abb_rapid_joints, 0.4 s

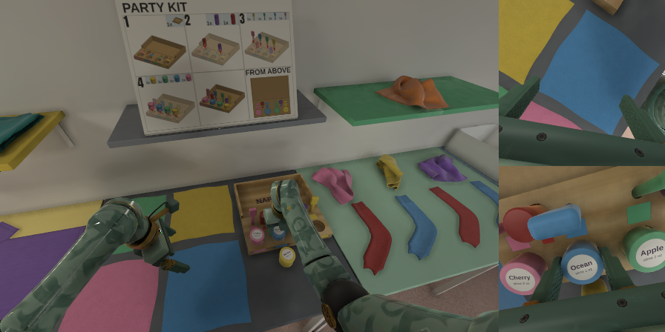R joints 23 -4 -3 75 138 116 145, 465 -199 53, 1 0 -100, 0 -100 0, 50. L joints 26 28 -37 110 83 -112 13, 407 123 171, 11 -32 -94, -94 -35 1, 110. Torso joints 445. Base. Head -12 42. Camera 116 -17 709, 73 -16 -67, -21 -98 0
T_ROB_R: MoveAbsJ [23.4,-4.0,-2.7,74.5,138.2,116.3,144.7], vmax, fine, tool0;
T_ROB_R: g_MoveTo 50.2;
T_ROB_L: MoveAbsJ [26.0,27.9,-37.0,110.2,82.8,-111.5,12.5], vmax, fine, tool0;
T_ROB_L: g_MoveTo 110.0;
Set_torso [444.6];
Set_base [0.0,0.0,0.0];
Set_head [-12.1,42.0];

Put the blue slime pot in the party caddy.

T_ROB_R: MoveAbsJ [23.4,-4.1,-2.5,74.3,138.3,115.9,144.9], vmax, fine, tool0;
T_ROB_R: g_MoveTo 65.3;
Set_base [-0.1,0.0,0.0];
